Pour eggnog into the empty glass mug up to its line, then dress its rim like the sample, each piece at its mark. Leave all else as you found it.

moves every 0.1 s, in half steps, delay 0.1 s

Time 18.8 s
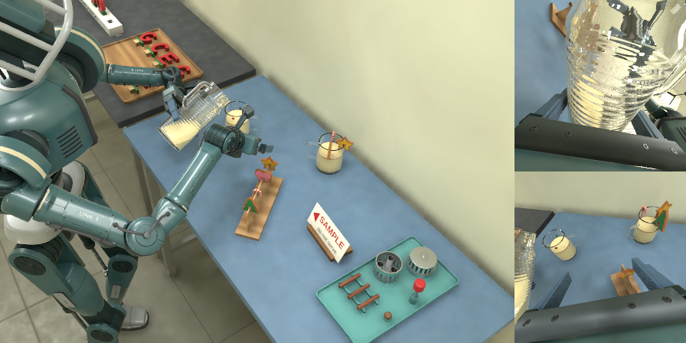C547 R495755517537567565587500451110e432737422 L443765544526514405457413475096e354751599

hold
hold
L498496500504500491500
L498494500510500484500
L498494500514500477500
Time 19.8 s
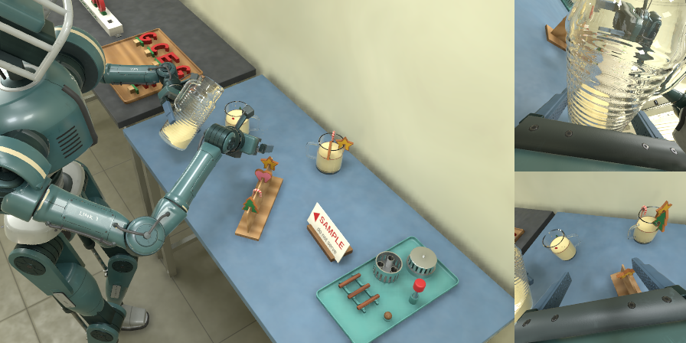C547 R495755517537567565587500451110e432737422 L443764544531522407435433463096e351751598

L501498502516500469500
L503500503518500469500
L503502503517500471500
L503504503517500471500
L507504506518500469500
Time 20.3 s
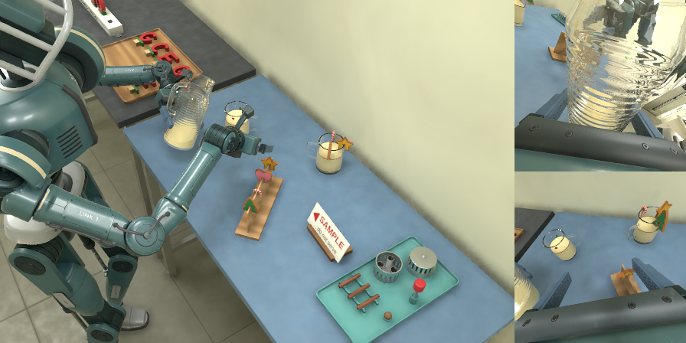C547 R495755517537567565587500451110e432737422 L444765544538527411420461454096e348753594

L510504509517500471500
L516506512516500471500
L523512514516500471500
L530528520512500478500
L533540523508500485500
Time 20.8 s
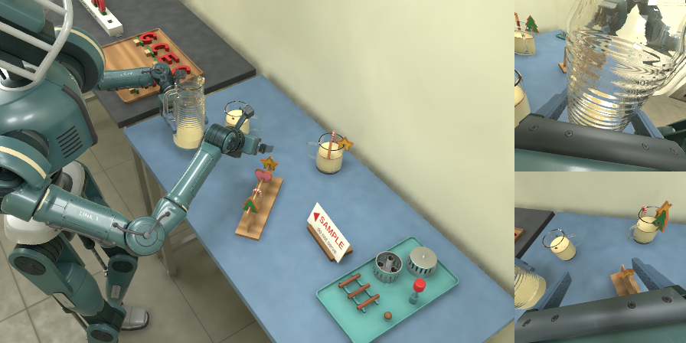C547 R495755517537567565587500451110e432737422 L448768547546529416414492450096e348756590

L523544516
L509538506
L498530500
L498520500
L500510500
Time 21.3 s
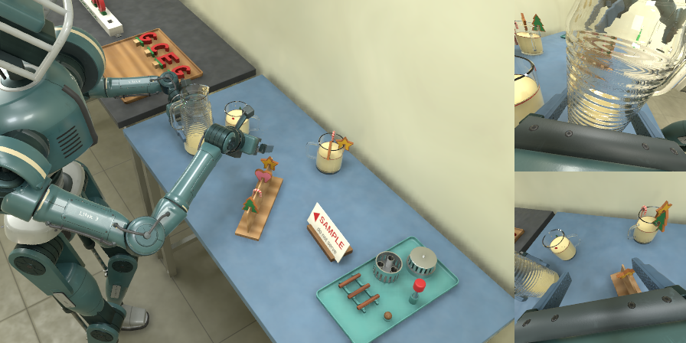C547 R495755517537567565587500451110e432737422 L453778550548529417413500450096e352760588

L500502500500500500500
hold
hold
L500498500
hold
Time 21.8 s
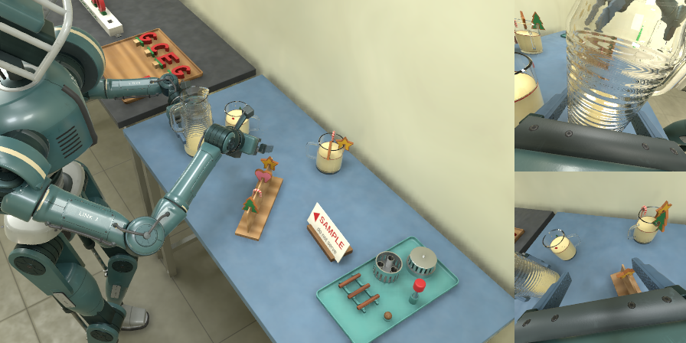C547 R495755517537567565587500451110e432737422 L453780549548529417413500450096e352760587

hold
hold
hold
hold
hold
